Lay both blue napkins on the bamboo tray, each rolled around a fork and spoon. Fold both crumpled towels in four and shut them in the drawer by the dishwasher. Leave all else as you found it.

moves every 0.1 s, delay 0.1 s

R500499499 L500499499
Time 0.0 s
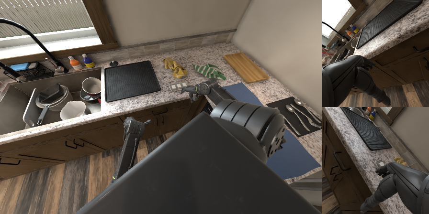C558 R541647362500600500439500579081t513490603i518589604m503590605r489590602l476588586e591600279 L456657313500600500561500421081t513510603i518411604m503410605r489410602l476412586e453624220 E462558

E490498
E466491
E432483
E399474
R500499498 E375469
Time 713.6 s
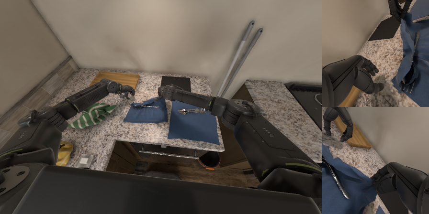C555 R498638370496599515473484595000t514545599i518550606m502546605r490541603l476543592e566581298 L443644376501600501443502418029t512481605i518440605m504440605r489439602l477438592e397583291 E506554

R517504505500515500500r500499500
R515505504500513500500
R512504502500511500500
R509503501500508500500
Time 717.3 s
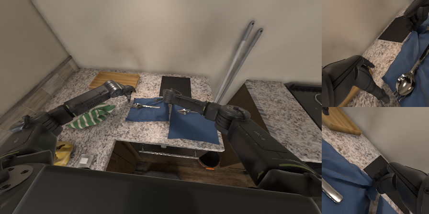C555 R504648374499599515495485599000t514545600i517550606m504546605r490541603l476543592e562587296 L448638371502600507467508406055t513507604i513415605m505464562r492466556l482467550e394584286 E506554

L508500495500496500500t500498499i500503498m500500501
L510500494500496500500t500500497i500500496r500500501
L511500494500496500500t500496495i500504494
L512500493499496500500t500496494i500504494l500499500
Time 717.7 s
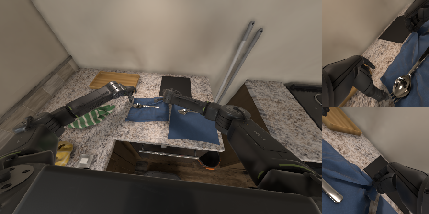C555 R504648374499599515495485599000t514545600i517550606m504546605r490541603l476543592e562587296 L450639370502600507472507404046t513501604i513421604m505464563r492466556l482468550e395586286 E506554

L513500493499496500500t500494492i500506492
L514501492499496501500t500494492
L515501491499495501500t500494493i500506493
L516502491499495500500t500496495e508505504
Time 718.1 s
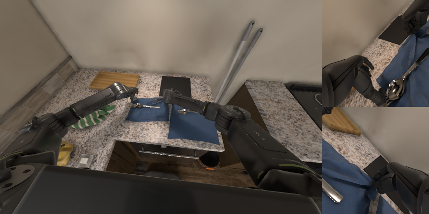C555 R504648374499599515495485599000t514545600i517550606m504546605r490541603l476543592e562587296 L454639368501600506476506403035t513494595i513428595m505464563r492466556l482467550e396587287 E506554

L517502491499495500500t500494497i500506497
L519505490499495500500t501490498
L521508489499495500500t501494499i501507500
L522513488499495501500t500496499
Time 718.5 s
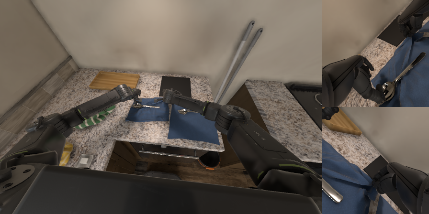C555 R504648374499599515495485599000t514545600i517550606m504546605r490541603l476543592e562587296 L460640365501600505482505402024t514485591i513435591m505464563r492466556l482467550e399589288 E506554

L522516488499496501500t500496500i500505500
L520516490499496501500t500494500i500505500
L516513492t500496500i500502499
R500500499 L510507494t500496499i501508498m500500498r500500498l500500498
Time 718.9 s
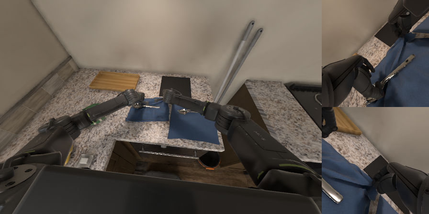C555 R504648374499599515495485599000t514545600i517550606m504546605r490541603l476543592e561587296 L466646362500600504487504401015t514480590i514441591m505464563r492466556l482467550e404594289 E506554

Lt500502500i500502500m500500499r499500500l500501500
Lt501500500i500500501
Lt501493498i501506498m500500499r500500499l500500499
Lt501499500i500499500m500500501r501500500l500499500
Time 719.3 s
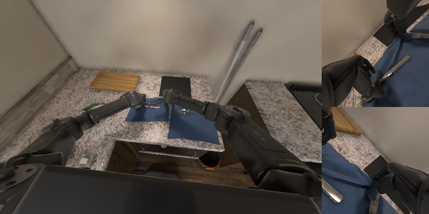C555 R504649374499599515495485599000t514545600i517550606m504546605r490541603l476543592e561587296 L468647361500600503488503401013t514479590i514444591m505464562r491466555l482468550e406596289 E506554

Lt500497499i500503499m500500501
Lt500503501i499496502r500500501l500500501
hold
hold
L500501499
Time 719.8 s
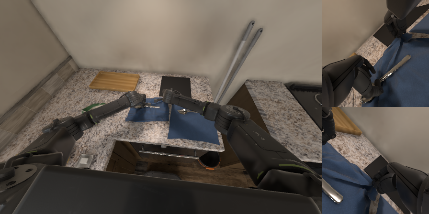C555 R504649374499599515495485599000t514545600i517550606m504546605r490541603l476543592e561587296 L468647361500600503488503401010t514477590i514445591m505464562r492466555l482467550e406596288 E506554

L500503499
L500505500t500499500i500501500
L500506500
L500507500
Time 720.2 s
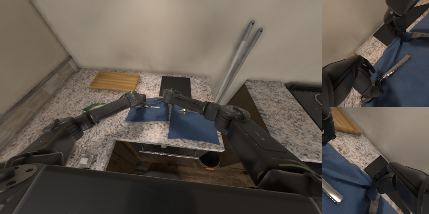C555 R504649374499599515495485599000t514545600i517550606m504546605r490541603l476543592e561587296 L468648361500600503488503401011t514478590i514444592m505464562r492466555l482467550e406596288 E506554

L500507499
L501507499
L501507499
L500507499
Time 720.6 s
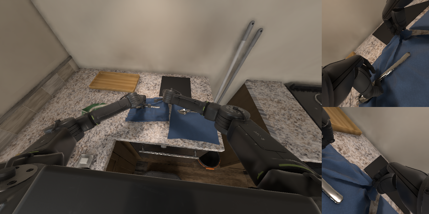C555 R504649374499599515495485599000t514545600i517550606m504546605r490541603l476543592e561587296 L468650361500600503488503401010t514477590i514445592m505464562r492466555l482467550e407597288 E506554

L500507499
L500506499499500499500
L501506499
L501506499
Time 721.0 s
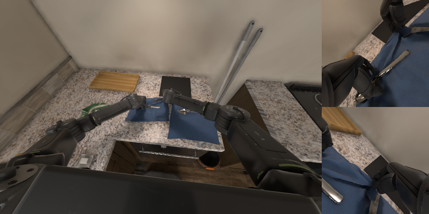C555 R504649374499599515495485599000t514545600i517550606m504546605r490541603l476543592e561587296 L468653361500600503488503401010t514477590i514445592m505464562r492466555l482467550e407598288 E506554

L501506499
L501505499
L501504499
hold
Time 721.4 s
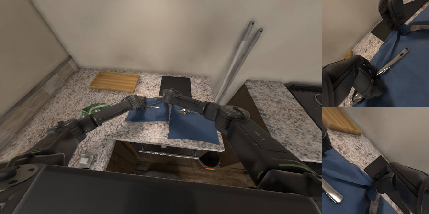C555 R504649374499599515495485599000t514545600i517550606m504546605r490541603l476543592e561587296 L468655361501600502488502401010t514477590i514445592m505464562r492466555l482467550e408598287 E506554

hold
hold
Li500501500
Lt500497500i501503499m500500499r500500499l501500499
